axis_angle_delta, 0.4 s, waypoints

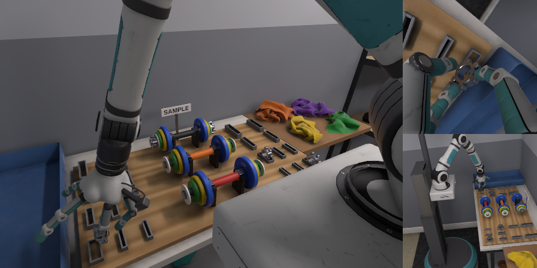R 422 360 110, 0 33 -94, 33 89 31, 158, tips 0 -43 147, 22 -5 150, 69 95 129, -69 94 129, -22 -6 150. Base. Camera -9 324 561, 76 -41 -50, -46 -89 1

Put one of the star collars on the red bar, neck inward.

position: 0.3 -3.0 0.6; rotation: -0.30 0.25 -0.92 25.3; index: -1.3 0.1 -0.6; middle: 0.0 0.0 0.0; ring: 0.0 0.0 0.0; little: 1.2 0.1 -0.5
